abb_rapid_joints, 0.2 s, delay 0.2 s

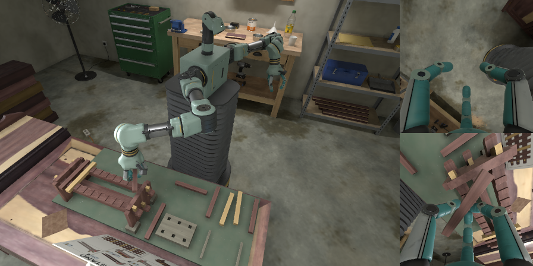R joints 102 42 85 96 -71 -97 28, 84 -702 211, -9 -4 -100, -72 -69 9, 16, tips 0 -21 147, 9 10 144, -9 10 143. L joints 101 60 -81 138 -123 113 -56, 385 238 274, 26 -5 -97, -14 -99 2, 59, tips 0 37 146, 33 -19 147, -33 -19 147. Torso joints 334. Base. Camera 600 -1051 969, -37 64 -67, 85 52 3
T_ROB_R: MoveAbsJ [102.1,41.7,85.2,96.0,-70.8,-96.5,27.9], vmax, fine, tool0;
T_ROB_R: g_MoveTo 15.9;
T_ROB_R: Set_thumb [0.0,-20.8,147.4];
T_ROB_R: Set_index [8.7,10.1,143.8];
T_ROB_R: Set_middle [-9.3,10.1,143.4];
T_ROB_L: MoveAbsJ [101.0,59.6,-80.6,137.9,-123.4,113.0,-56.3], vmax, fine, tool0;
T_ROB_L: g_MoveTo 59.3;
T_ROB_L: Set_thumb [0.0,37.3,146.2];
T_ROB_L: Set_index [32.8,-18.8,146.7];
T_ROB_L: Set_middle [-32.8,-18.8,146.7];
Set_torso [334.3];
Set_base [0.0,0.0,0.0];

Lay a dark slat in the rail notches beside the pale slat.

T_ROB_R: MoveAbsJ [105.9,62.1,81.0,79.0,-71.5,-95.2,39.3], vmax, fine, tool0;
T_ROB_R: g_MoveTo 1.0;
T_ROB_R: Set_thumb [0.0,-8.4,141.8];
T_ROB_R: Set_index [4.8,2.8,140.3];
T_ROB_R: Set_middle [-6.3,3.1,141.1];
T_ROB_L: MoveAbsJ [101.0,59.5,-80.7,137.8,-123.5,113.0,-56.4], vmax, fine, tool0;
T_ROB_L: g_MoveTo 59.7;
T_ROB_L: Set_thumb [0.0,37.5,146.3];
T_ROB_L: Set_index [32.9,-18.8,146.8];
T_ROB_L: Set_middle [-32.9,-18.8,146.8];
Set_base [-0.1,0.0,0.0];
